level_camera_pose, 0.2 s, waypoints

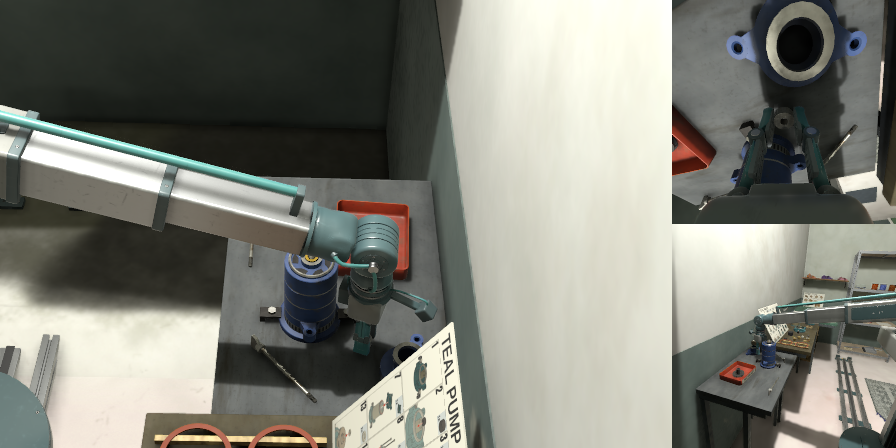R 98 1251 903, 0 100 0, -33 0 -95, 24. Base. Camera 1252, 3 73 68, 100 -4 0
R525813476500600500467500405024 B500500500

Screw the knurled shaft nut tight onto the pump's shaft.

R524812476500600500467500405000
